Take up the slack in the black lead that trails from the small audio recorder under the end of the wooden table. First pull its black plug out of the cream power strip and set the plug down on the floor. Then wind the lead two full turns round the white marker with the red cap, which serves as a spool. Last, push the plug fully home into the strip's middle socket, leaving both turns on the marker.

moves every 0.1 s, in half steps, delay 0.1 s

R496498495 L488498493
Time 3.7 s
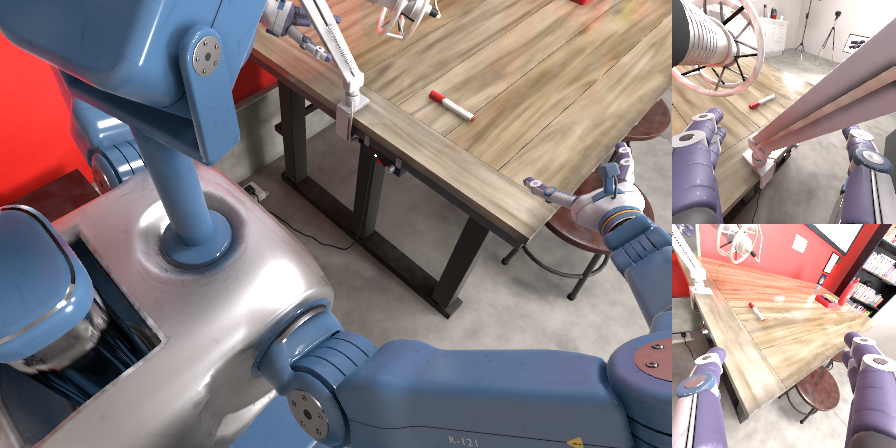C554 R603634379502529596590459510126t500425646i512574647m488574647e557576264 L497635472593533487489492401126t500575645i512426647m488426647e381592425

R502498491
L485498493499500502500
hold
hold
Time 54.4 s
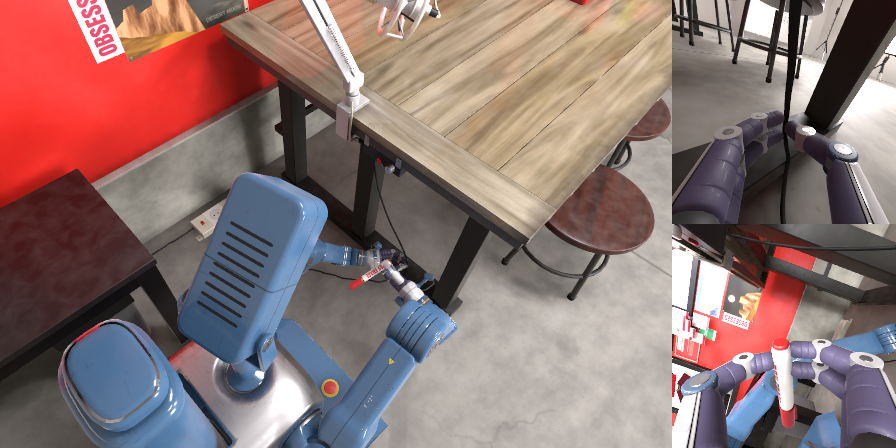C554 R538768411437490577523592531011t500484629i512512629m488512629e541705333 L569847458598519500504479402000t500509646i512493648m488494647e474774419

Lt500480489i500517491m500515492
Lt500467478i500528484m500525485
Lt500463471i500532479m500528482
Lt500466474i500531480m500525484
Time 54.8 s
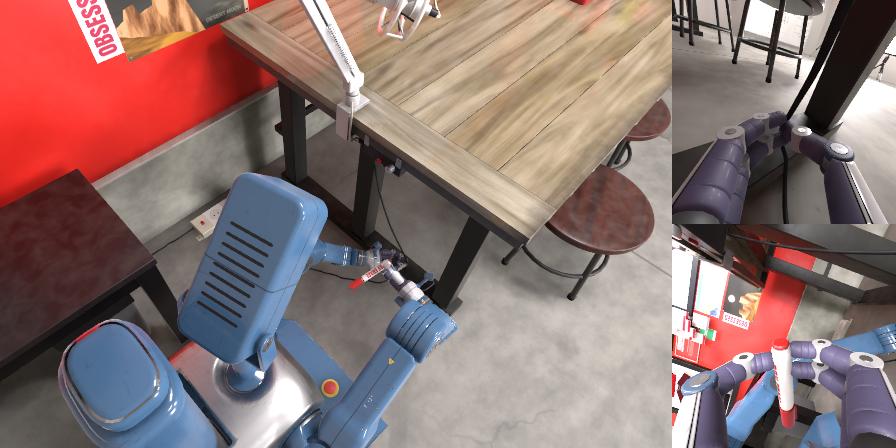C554 R538768411437490577523592531011t500484629i512512629m488512629e541705333 L569847457598519500504479402000t500503644i512494647m488502643e474774419

hold
Lt500469476m500518488
hold
Lt500470476
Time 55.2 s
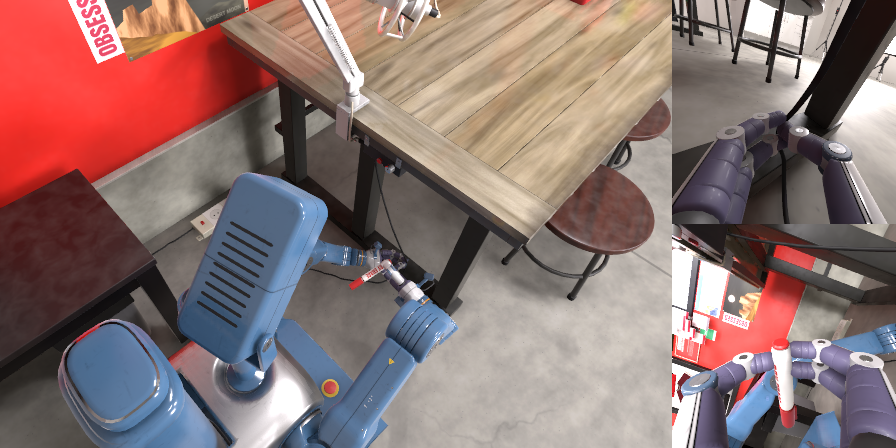C554 R538768411437490577523592531011t500484629i512512629m488512629e541705333 L569847457598519500504479402000t500501643i512494647m488505642e474774419

Lm500518487
hold
Lt500471477i500530481m500517488
Lt500486489i500516490m500503496
Lt500510500i500494498m500482503
Lt500525503i500481500m500472505
Lt500528504i500478501m500473505
Lm500477504
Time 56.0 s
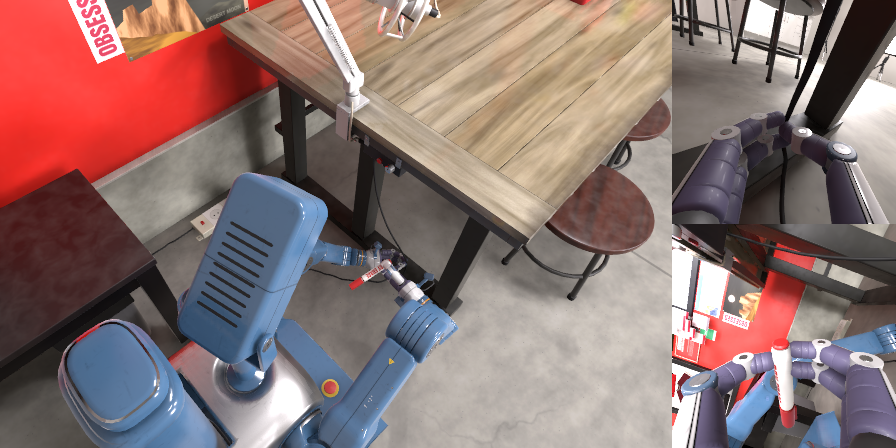C554 R538768411437490577523592531011t500484629i512512629m488512629e541705333 L569847458598519500504479402000t500507642i512490645m488497642e474774419

Lt500509501i500492500
Lt500501500i500498500
hold
Li500501500
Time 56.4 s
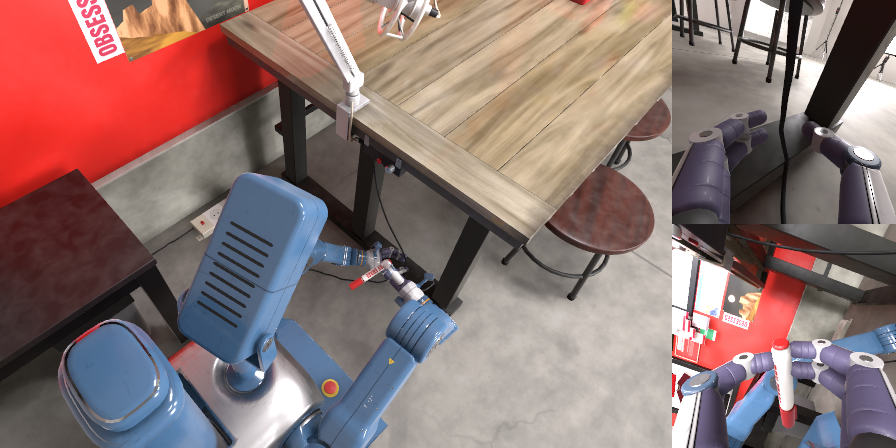C554 R538768411437490577523592531011t500484629i512512629m488512629e541705333 L569847458598519500504479402037t500528646i512473647m488474646e474774419

hold
hold
hold
hold
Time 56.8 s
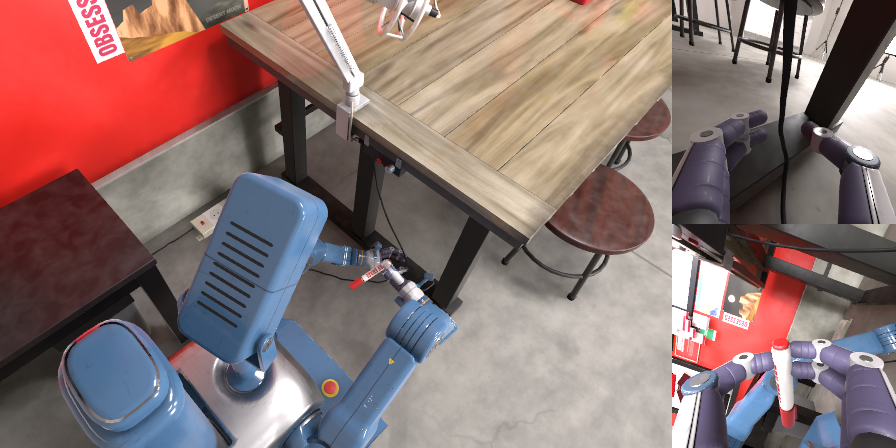C554 R538768411437490577523592531011t500484629i512512629m488512629e541705333 L569847458598519500504479402037t500528646i512474647m488474646e474774419

hold
L498500496t500495500i500505500m500504500
L501506496
L501510496t500495500i500505500m500504500
